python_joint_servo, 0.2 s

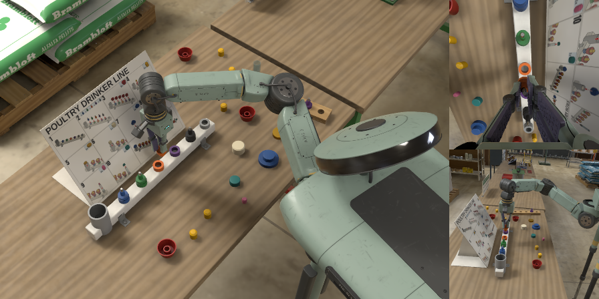R joints 26 110 -83 89 -70 98 -36, 721 194 146, 0 -1 -100, 98 20 0, 11. Torso joints 590. Base. Camera -265 661 1528, 50 -35 -79, -58 -82 0
arm.servo_j([0.448, 1.914, -1.442, 1.551, -1.229, 1.707, -0.621])
arm.gripper.move(0.011)
torso.move(0.590)
base.move(0.000, 0.000, 0.000)

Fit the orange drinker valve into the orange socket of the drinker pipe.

arm.servo_j([0.418, 1.891, -1.458, 1.565, -1.254, 1.680, -0.648])
arm.gripper.move(0.006)
